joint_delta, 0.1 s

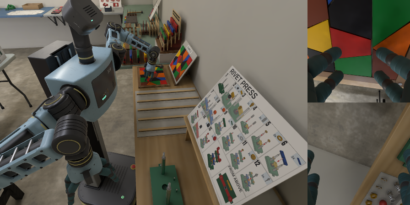R joints 111 113 -81 136 -74 115 164, 249 -402 229, 0 0 -100, 73 68 0, 112, tips 19 -66 131, 19 66 131, -19 66 131, -19 -66 131. L joints 69 123 -95 122 -96 80 -70, 165 529 38, -27 6 -96, 32 -94 -15, 43, tips 19 30 131, 19 -30 131, -19 -30 131, -19 30 131. Torso joints 675. Base. Camera 486 -607 747, -18 75 -63, 97 23 0

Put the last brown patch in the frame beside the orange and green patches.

R500499500500500500500500r500500500 L509468519472537518492499i500500500m500500500r500500500
